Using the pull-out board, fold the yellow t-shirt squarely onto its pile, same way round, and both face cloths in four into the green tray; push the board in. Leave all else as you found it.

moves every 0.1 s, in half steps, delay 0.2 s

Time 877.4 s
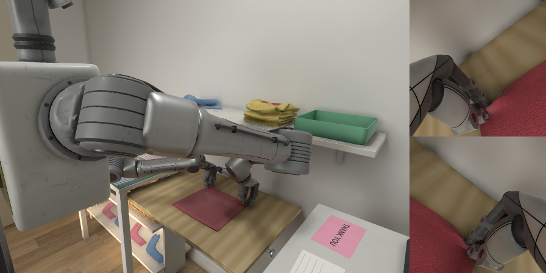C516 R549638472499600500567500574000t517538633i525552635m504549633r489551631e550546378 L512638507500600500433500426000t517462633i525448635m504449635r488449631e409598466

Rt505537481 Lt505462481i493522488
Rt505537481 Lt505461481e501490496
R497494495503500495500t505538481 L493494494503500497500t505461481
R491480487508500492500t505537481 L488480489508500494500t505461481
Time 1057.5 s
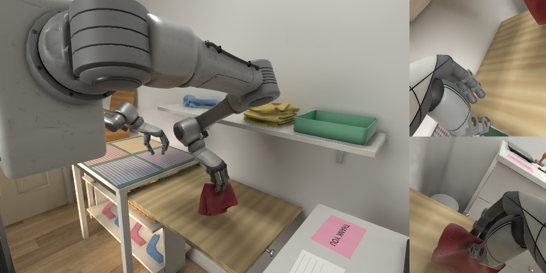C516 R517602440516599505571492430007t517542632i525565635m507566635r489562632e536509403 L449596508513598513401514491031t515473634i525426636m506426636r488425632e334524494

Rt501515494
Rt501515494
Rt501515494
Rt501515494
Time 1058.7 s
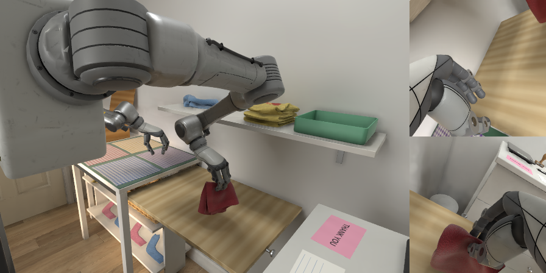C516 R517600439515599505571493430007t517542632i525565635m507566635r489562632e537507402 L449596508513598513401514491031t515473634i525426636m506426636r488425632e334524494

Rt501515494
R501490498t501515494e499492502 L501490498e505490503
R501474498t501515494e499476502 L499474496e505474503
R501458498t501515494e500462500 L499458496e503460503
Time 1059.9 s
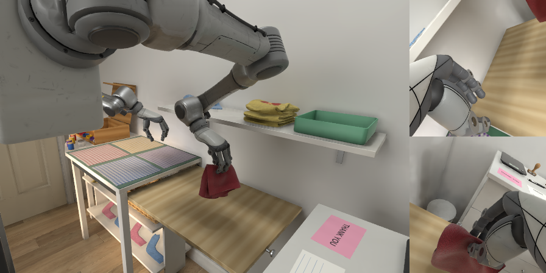C516 R517583439515599505571493430007t517542632i525565635m507566635r489562632e537490402 L449579509512598513401514491031t515473634i525426636m506426636r488425632e334506495

R501474496t501515494e496472501 L499474496e506474500
R501490498t501515494 L501490496e506490502
Rt501515494
Rt501515494
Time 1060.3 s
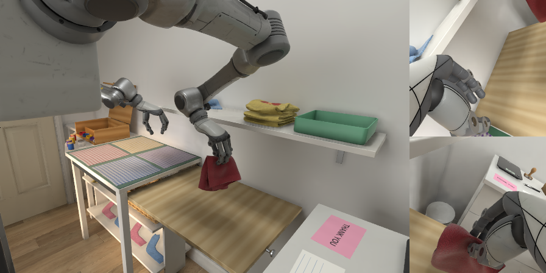C516 R517575439515599505571493430007t517542632i525565635m507566635r489562632e537482402 L449571508513598513401514491031t515473634i525426636m506426636r488425632e334499495

Rt501515494
Rt501515494
Rt501515494
Rt501515494
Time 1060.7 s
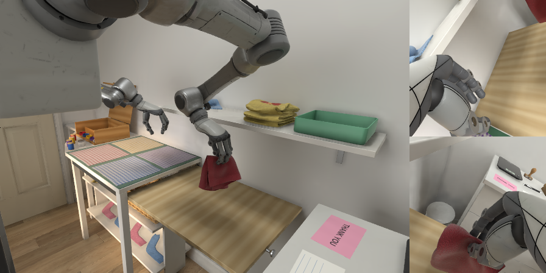C516 R517575440515599505571493430007t517542632i525565635m507566635r489562632e537483402 L449572509512598513401514491031t515473634i525426636m506426636r488425632e334499495

Rt501515494
Rt501515494
Rt501515494
Rt501515494
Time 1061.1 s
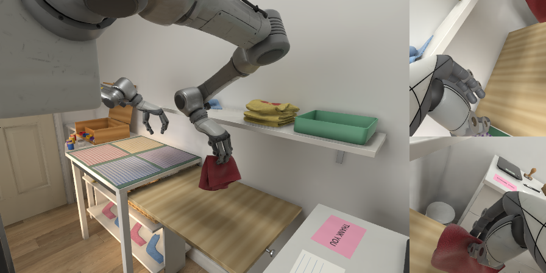C516 R517575439515599505571493430007t517542632i525565635m507566635r489562632e537482402 L449571508513598513401514491031t515473634i525426636m506426636r488425632e334499495

Rt501515494
Rt501515494
Rt501515494
R501498496t501515494 L499496498
R513484483502498501500t501515494 L491484502501494498500
R526464463502496501500t501515494 L483466508502486494500t500499500m500501500r500501500
R535452451502496499500t501515494 L479456509502482492500
R538452450502496499500t501515494 L477454509502480492500
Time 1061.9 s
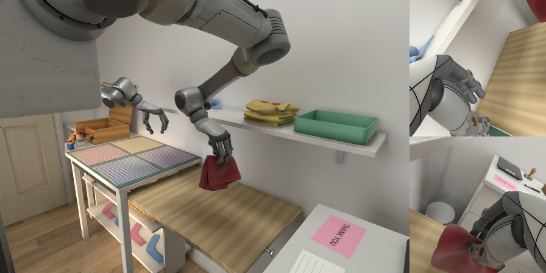C516 R518574439515599505571493430007t517542632i525565635m507566635r489562632e538481401 L449570509513598513402514490031t515473634i525426636m506426636r488425632e334498494

R537452452502494501500t501515494 L477456510502480494500
R537452452502494501500t501515494 L478456513502482494500i500501500
R539452454t501515494 L478456513502482492500
R539454454501496498500t501515494 L477456510502482492500t500499500i500501500m500501500r500501500
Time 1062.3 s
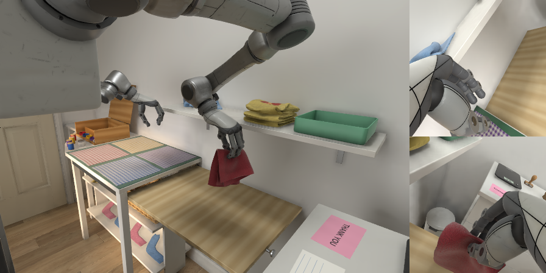C516 R526565429515599508573494432007t517542632i525565635m507566635r489562632e547472392 L444561512516597516405519476030t515472634i525426636m506427636r488426632e327496491

R539452452501494498500t501515494 L479456511500480494500
R540450450500494500500t501515494 L484454512500480494500
R542446451500496500500t501515494 L492454516500482494500
R545444454500496500500t501515494 L499452518499482496500
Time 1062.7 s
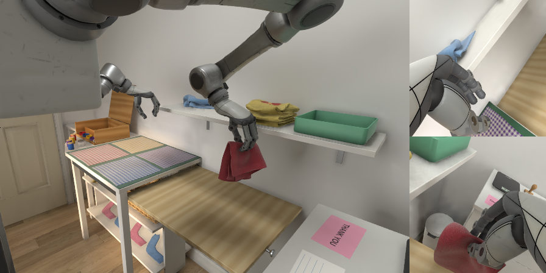C516 R534555420515598510576495435007t517542632i525565635m507566635r489562631e554462380 L440553515519597518410524464028t515472634i525427636m506427636r488427632e321492487

R546442456500496500500t501515494 L503450519499482496500
R548440457500496500500t501515494 L507450520499480498500
R549440455500496500500t501515494 L509450521497482497500
R549440455500496500500t501515494 L511448521497482497500
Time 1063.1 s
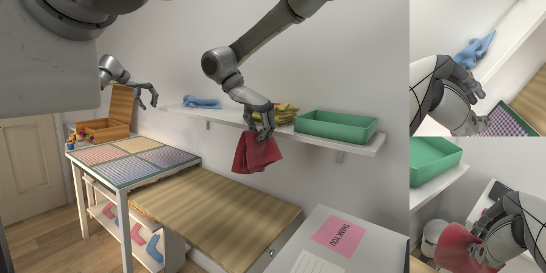C516 R543544411514598511578496438007t517542632i525565635m507565635r488562631e559451366 L439543519520596520417527452028t515471634i525427636m506427636r488427632e320489487

R549438455500496500500t501515494 L511448521497482495500
R549438455500496500500t501515494 L511450521497480495500e520490518
R547438454500496500500t501515494 L513454520497480497500
R549440455500496500500t501515494 L518456517497480497500
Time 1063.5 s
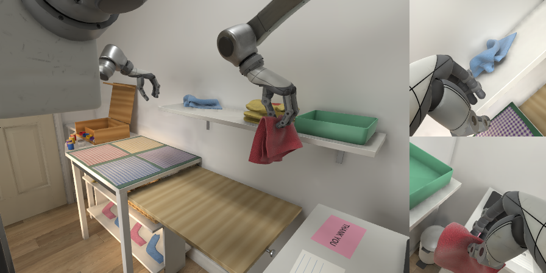C516 R553531402514598512580496440007t517542632i525565635m507565635r488562631e561441348 L441533525520596520424528441028t515471634i525427636m506427636r488427632e323486490

R550442457500496500500t501515494 L530466512496480499500
R554446460t501515494 L540474506496480501500
R560452468500498500500t501515494 L549480500494480500500
R567458474t501515494e485486447 L554484498494478500500
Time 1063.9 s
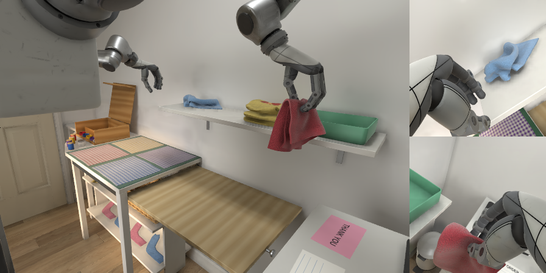C516 R563519393513598512582497442007t517542632i525565635m507565635r488562631e559434329 L445524529519596519434527429028t515471634i525427636m506427636r488427632e330486495

R570464479500500500500t501515494e488490460 L557486496494478500500
R570468483500502500500t501515494e492496469 L557488496493478502500
R572468486t501515494e495500478 L557488496493478502500
R572470486502502499500t501515494e496500483 L557488496494478500500
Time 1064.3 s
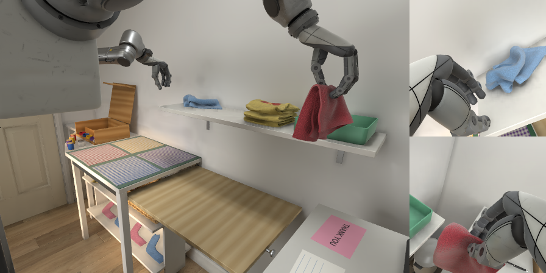C516 R576510388512599512582497443007t517542632i525565635m507565635r488562631e556432316 L456521529516597517446523419028t515471634i525427636m506427636r488427632e346494502

R574468486502502499500t501515494 L555486496494478500500
R572470486t501515494 L554488498492478500500
R571472489501502498500t501515494 L554490498492478500500
R572476492501504498500t501515494 L554492498494480500500
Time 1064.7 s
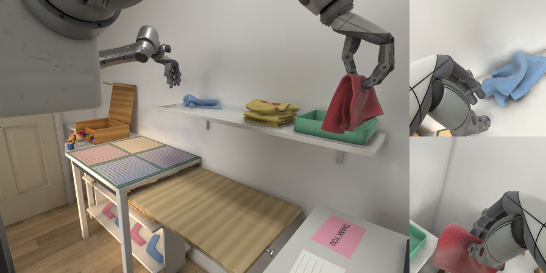C516 R592504385512599513581498442007t517542632i525565635m507565635r488562631e555431311 L468519528512598514459518410028t515471634i525427636m506427636r488427632e365499507

R572484502500504500500t501515494 L554498498495480503500
R569492512498504499500t501515494 L554504498495482503500
R567500519499506498500t501515494 L555506496496484501500
R568504526499508498500t501515494 L553510495496484501500e574498494
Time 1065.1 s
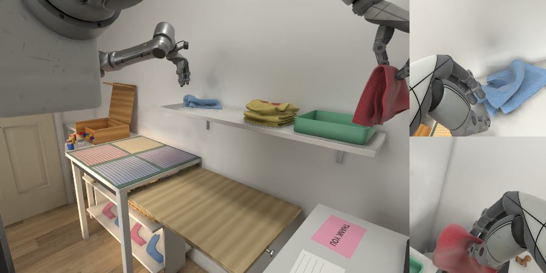C516 R608500384511599512580498440007t517542632i525565635m507565635r488562631e555432312 L480518528510599510473513404028t515471634i525427636m506427636r488427632e384501508

R567506528498508499500t501515494 L550512497498484501500e575500490
R565506527498506499500t501515494 L550512497498484501500e573498488
R561510528497506497500t501515494 L552512497496484501500e574500484
R554512531497506497500t501515494 L552510497495484503500
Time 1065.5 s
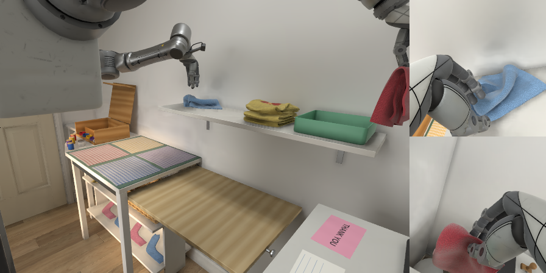C516 R623501389511599510577498436007t517542632i525565635m507566635r488562631e558434323 L492521527507599508485509402028t515471634i525427636m506427636r488427632e399501506

R540518537497506495500t501515494m499493497 L552510497496484501500
R526524544t501515494 L550510497498484501500
R512528549497502495500t501515494 L550512497498484501500
R504530549497502495500t501515494 L549512496496486501500
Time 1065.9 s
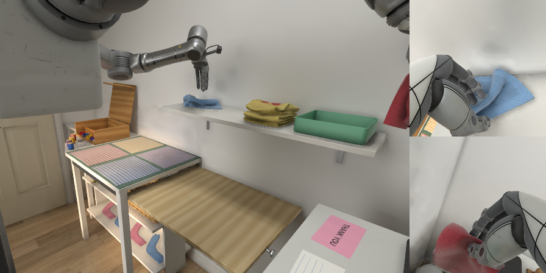C516 R635504395512599507574496433007t517542632i525565635m507566635r488562631e561439336 L503523526504600505496505400028t515471634i525427636m506427636r488427632e414501503

R497522534t501515494 L534506496498490499500
R494508515t501515494 L511502497500496500500
Rt501515494
Rt501515494
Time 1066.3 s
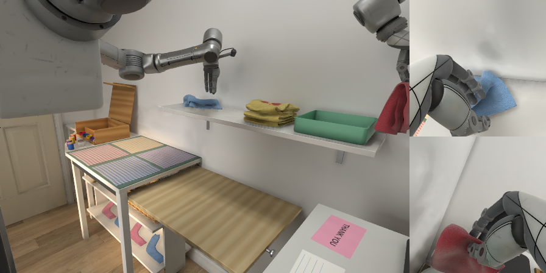C516 R638510404514599506573493432007t517542632i525565635m506566635r488562631e561444348 L514526526502600503506503400028t515471634i525427636m506427636r488427632e427500498

Rt501515494
Rt501515494
Rt501515494 L499500504
R497498503t501515494 L497500505
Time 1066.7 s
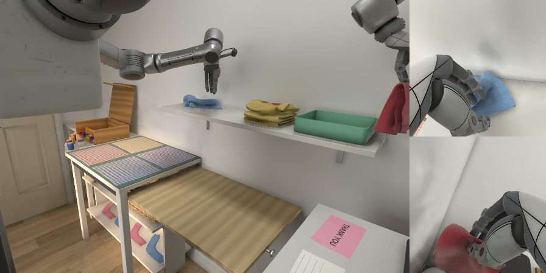C516 R637510404515599506573493432007t517542632i525565635m506566635r488562631e561444348 L513526525503600503507503400028t515471634i525427636m506427636r488427632e427500498

Rt501515494 L495500505
Rt501515494
Rt501515494
R494496498t501515494
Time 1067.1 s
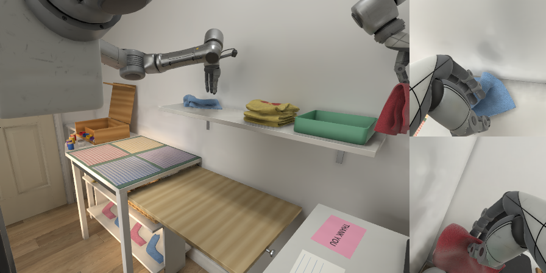C516 R638510405515599506573493432007t517542632i525565635m506566635r488562631e561444348 L514526526502600503507503400028t515471634i525427636m506427636r488427632e427500498

Rt501515494
Rt501515494
Rt501515494
Rt501515494
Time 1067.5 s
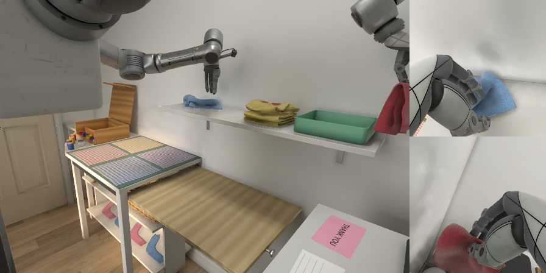C516 R638510404515599506573493432007t517542632i525565635m506566635r488562631e561444348 L513526526503600503507503400028t515471634i525427636m506427636r488427632e427500498

Rt501515494
Rt501515494
R485500509499502498500t501515494
R473504524497502497500t501515494
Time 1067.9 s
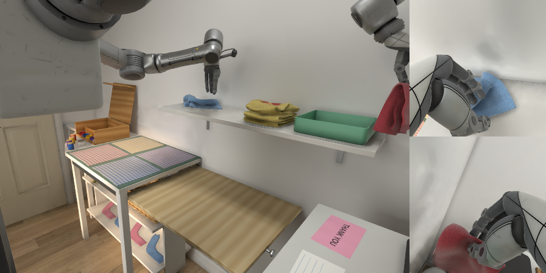C516 R638510405515599506573493432007t517542632i525565635m506566635r488562631e561444348 L514526526503600503507503400028t515471634i525427636m506427636r488427632e427500498

R464508536494500498500t501515494
R461510539494500498500t501515494
R459512537t501515494e492504546
R457516537497500497500t501515494
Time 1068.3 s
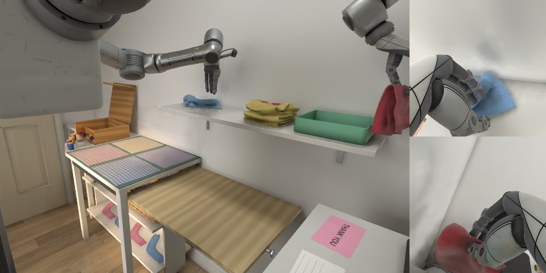C516 R634511409516599504572491432007t517542632i525565635m506566635r488562631e561444352 L514526526503600503507503400028t515471634i525427636m506427636r488427632e427500498

R458518535t501515494
R460520535t501515494
R462520534498502499500t501515494i499489496
R463520532t501515494
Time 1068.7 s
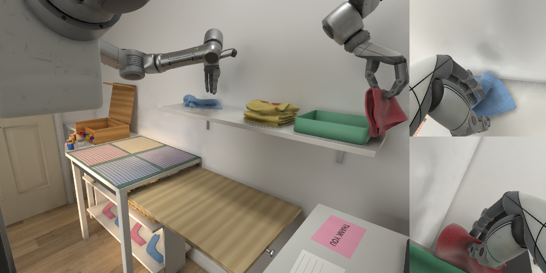C516 R626515416517598501572488432007t517542632i525565635m506566635r488562631e559444358 L513526527503600503507503400028t515471634i525427636m506427636r488427632e427500498

R465520530498500499500t501515494
R466520528498500499500t501515494r500498500
R466520526t501515494
R469522525498500499500t501515494
